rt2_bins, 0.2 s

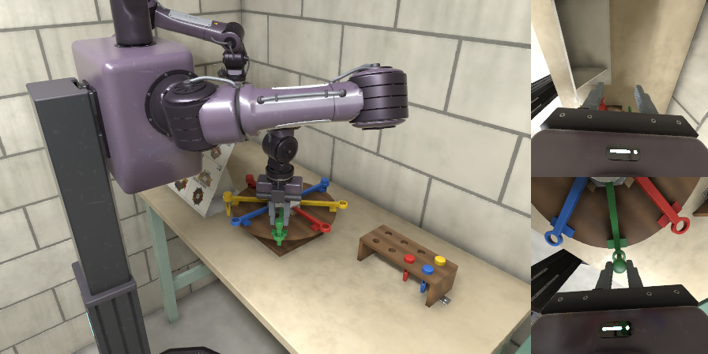R 312 -139 166, 0 0 -100, 74 -67 0, 24. L 473 340 271, 0 0 -100, 100 0 0, 56. Base. Camera -182 -817 743, 49 73 -47, 83 -56 -1

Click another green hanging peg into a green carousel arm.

0 127 128 110 128 128 128 255 128 128 128 128 128 128 124 128 128 128
